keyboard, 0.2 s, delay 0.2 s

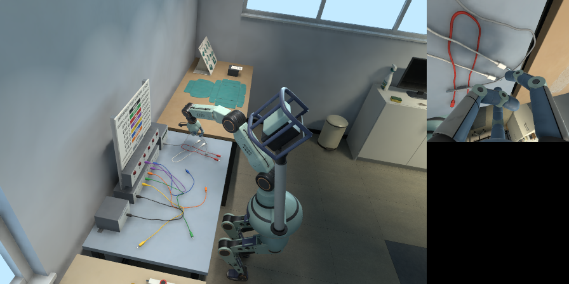R -3 1153 1554, 23 94 26, 52 -34 78, 32, tips 0 27 107, 20 11 147, -20 11 147. Base. Camera 1236, 6 61 79, 100 -10 0

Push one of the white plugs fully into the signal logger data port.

> d1 f7 w4 e1 x1
